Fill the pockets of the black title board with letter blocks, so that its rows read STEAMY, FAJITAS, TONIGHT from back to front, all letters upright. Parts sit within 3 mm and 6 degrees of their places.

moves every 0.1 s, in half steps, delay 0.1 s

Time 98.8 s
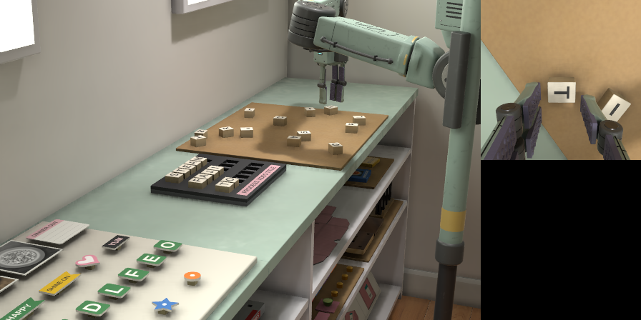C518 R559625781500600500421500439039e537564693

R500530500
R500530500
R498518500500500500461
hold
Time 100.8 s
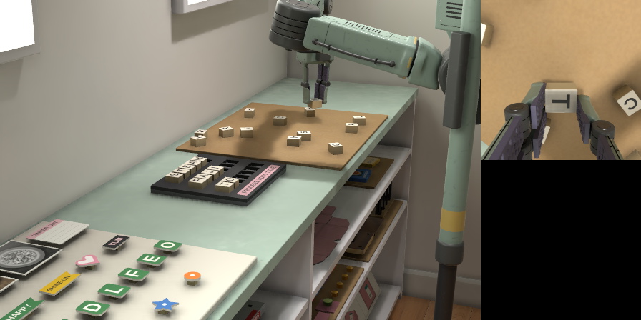C518 R544619754499600501410500457029e526561665

R435502385498528500500e487512382
R435502383498528500500e495512380
R437500385498526500500e503514384
R435500385498526500500
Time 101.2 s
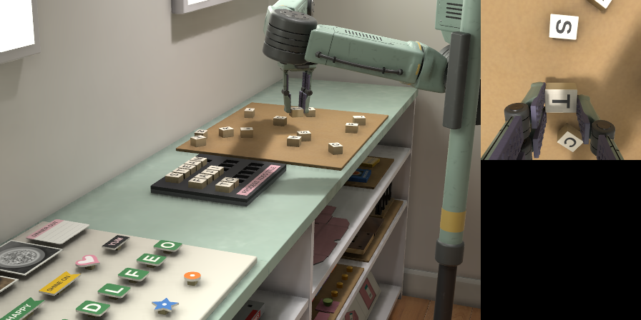C518 R531619730500600501403500476029e522563639

R435502385498528500500
R435502385498528500500
R437500387498526500500
R435500385498526500500
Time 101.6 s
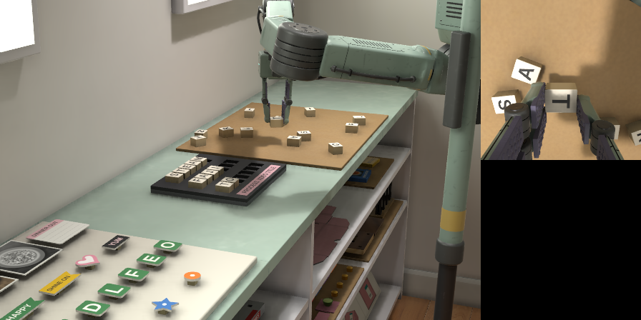C518 R518619706500600501400500495029e526566616

R437500387498526500500
R437504387498526500500
R435506387500526500500
R436510391500526500500
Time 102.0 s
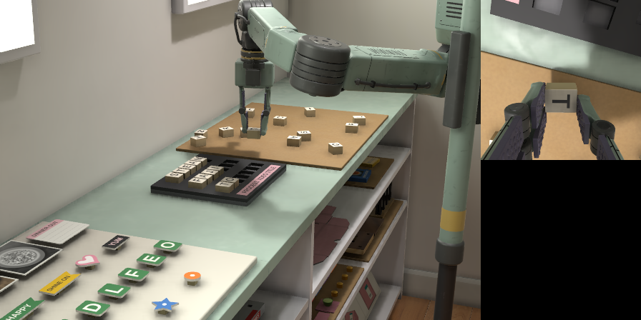C518 R505619682500600500401500514029e534570597

R440512395498526500500
R450514409498522500500
R460514427498518502500
R473512451498512502500
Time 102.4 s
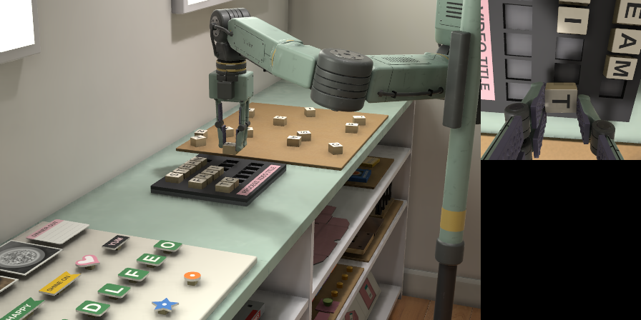C518 R493622660501600500405501532029e542573585

R485508472500506500500
R492504488500502500500
hold
hold
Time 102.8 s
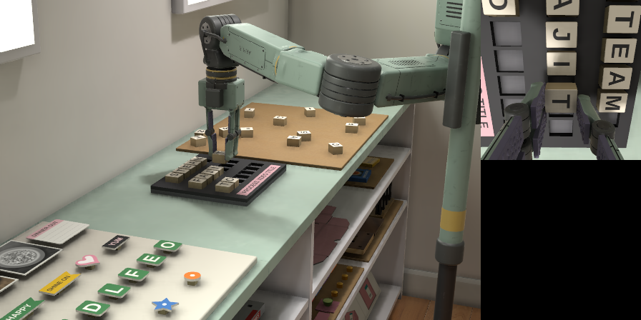C518 R488624653500600500407500537029e544574582

hold
hold
R500514500
R500526500
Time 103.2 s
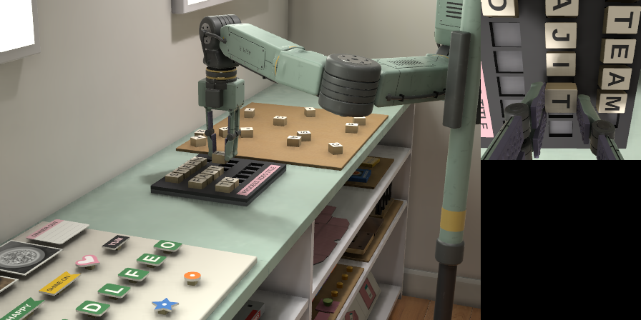C518 R488624653500600500407500537029e544574583

R500526500
R500516502
R500512502e498514502
R500510500
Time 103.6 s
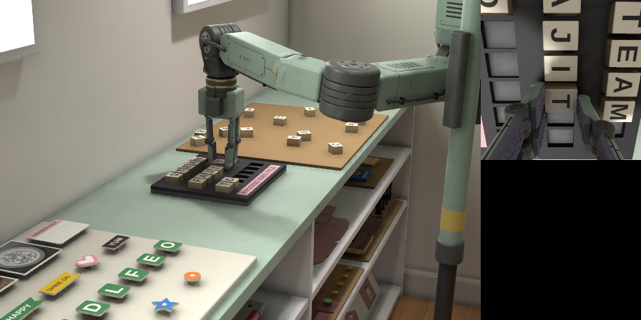C518 R488628653500600500407500537029e544576582

R500508500
hold
hold
R500500500500500500510
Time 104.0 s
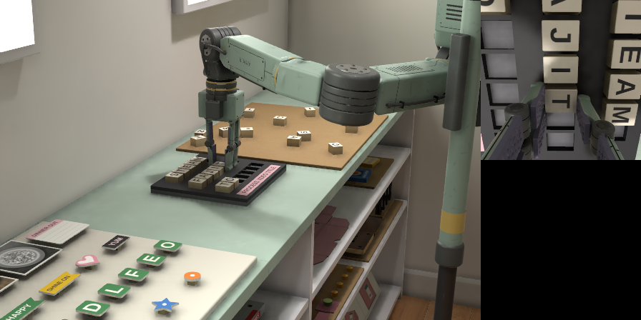C518 R488630653500600500407500537029e544578582

hold
hold
hold
R500498500
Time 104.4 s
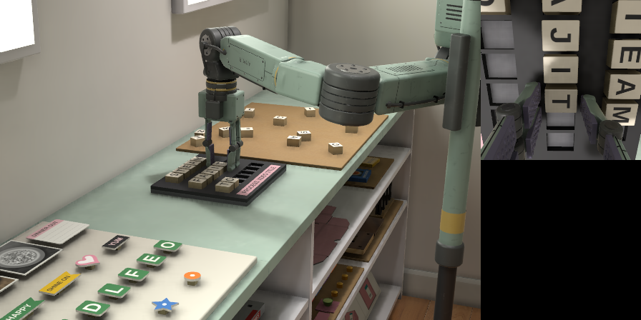C518 R488630653500600500407500537039e544578582

R500486500
R502472502
R510466510
R519466524
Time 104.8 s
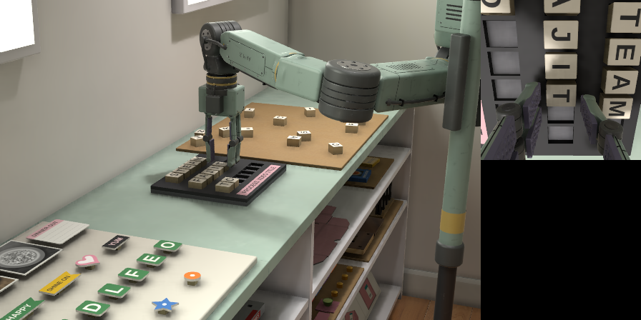C518 R489626653500600500407500537039e544577582

R537474545500498500500
R555480567
R572490586500496500500
R580496596500494500500
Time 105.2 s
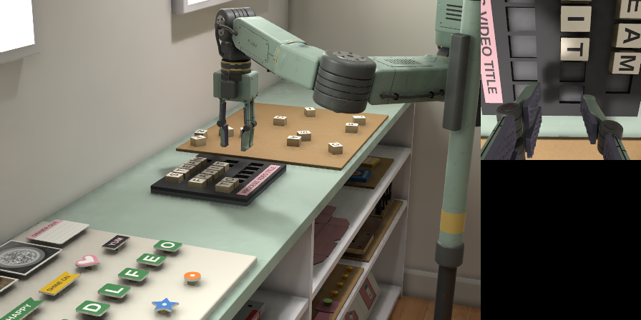C518 R497621664499600500407500536039e542573585

R586502602
R586506602500496498500
R584510598500496498500
R578512594502494498500e460500571
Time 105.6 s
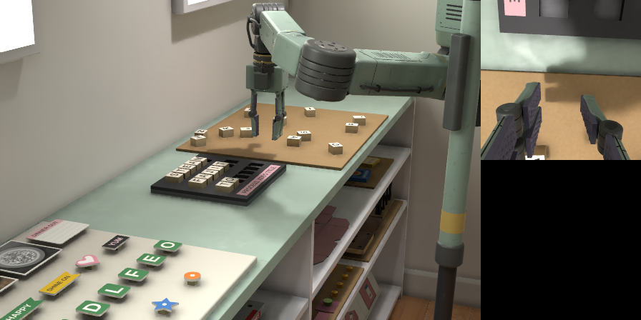C518 R515621685500600499406500533039e535570596

R566514579e467504565
R553514563502498500500e475502557
R537512543500498500500e483502540
R523508529
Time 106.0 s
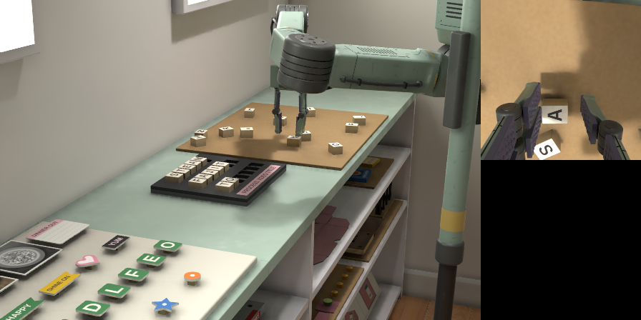C518 R528624700499600500405500530039e528570609

R510504512
hold
hold
hold
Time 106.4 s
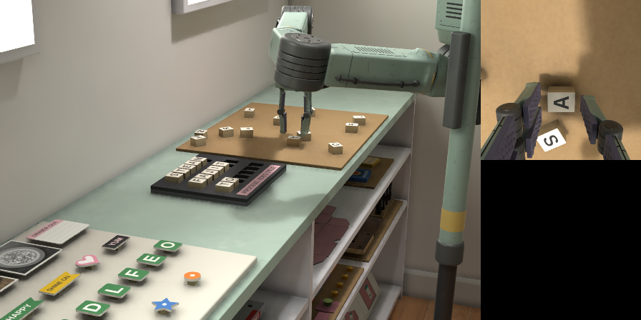C518 R530625703500600500405500530039e526570613

hold
R498514500
R498528500
R500528500
R500518500500500500461
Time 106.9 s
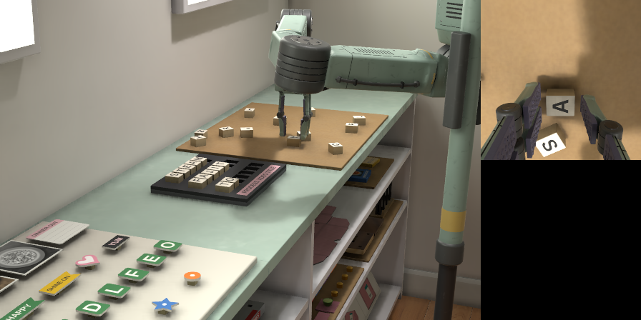C518 R530628703500600500405500530039e526571613

R500508500
hold
hold
hold
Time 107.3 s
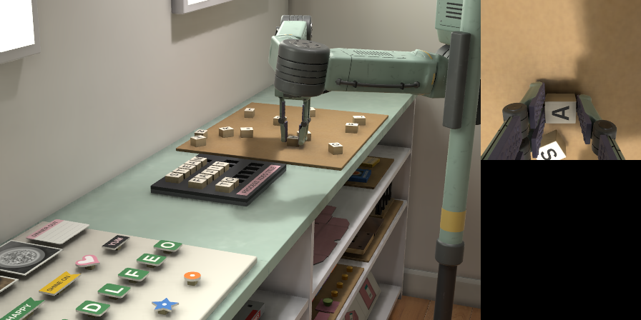C518 R530630703500600500405500530030e526573613

hold
R500496500
R500482500
R500466498500498500500
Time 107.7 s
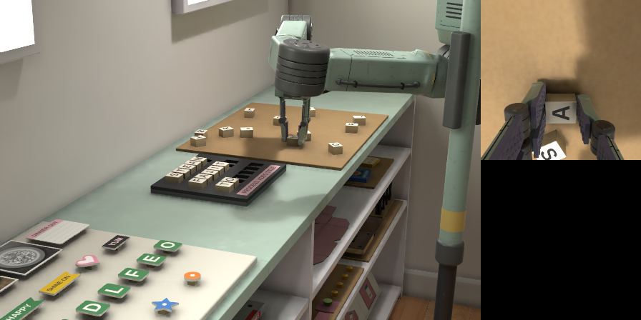C518 R530630703500600500405500530029e526572613

R496458494500488500500
R488460488500476500500
R477468475500452500500
R469478465500428500500
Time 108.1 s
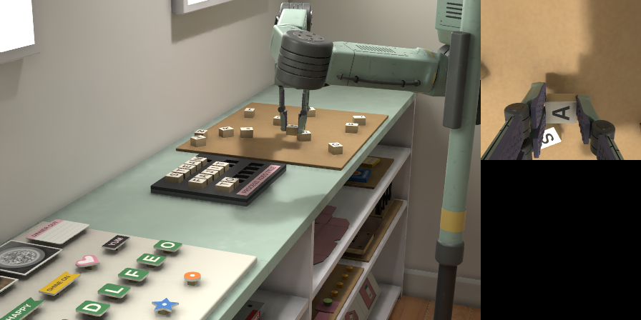C518 R529622701500600500402500522029e527568611

R459488455500408500500
R453498449500398500500
R451502447500392500500
R451500447500390500500
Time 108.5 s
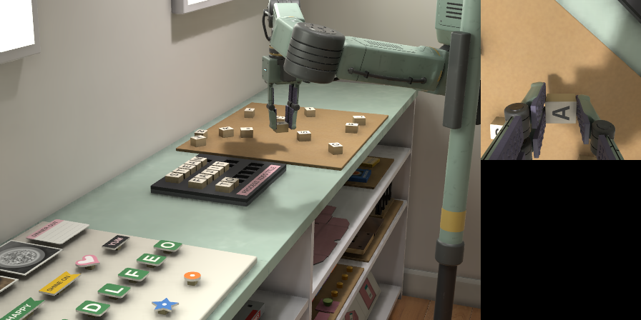C518 R521619693500600500408500462029e532564603

R453500447500392500500e525486463
R451500445500388500500e527486463
R451500445500390502500e525486469
R451500445498388502500e525480473
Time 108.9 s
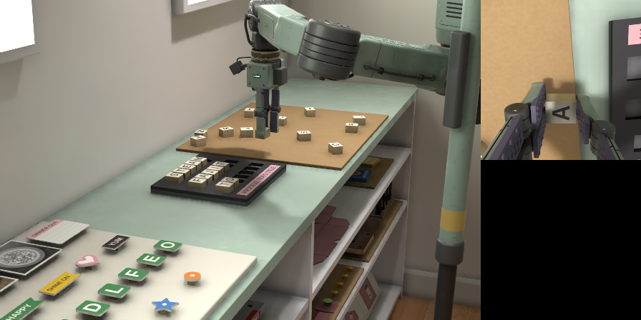C518 R511619682500600500462500407029e537561595

R451502445500388500500
R451504447500392500500
R453508449500394500500
R457512451500398502500
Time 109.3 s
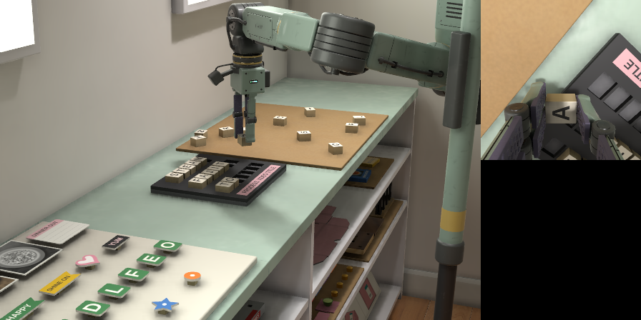C518 R501620670500600500540500408029e542557590

R461516457500412502500
R469514465500430500500
R480510480500454500500
R488508486498470500500
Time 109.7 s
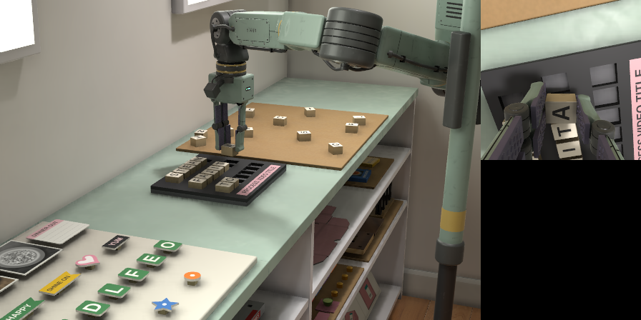C518 R493623661500600500586500450029e545555587

R494504494
R498500498500496500500
hold
hold
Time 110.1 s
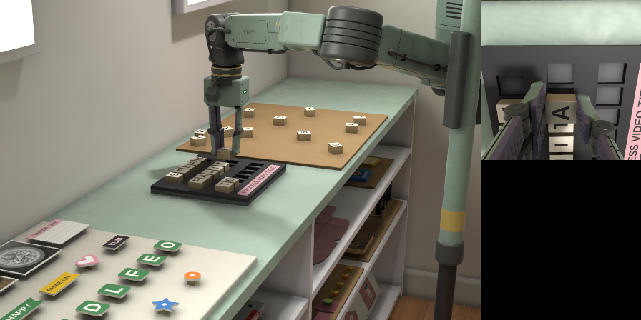C518 R491624659500600500593500462029e545554587

R500514500
R500526500500498500500
R500528500
R500516500
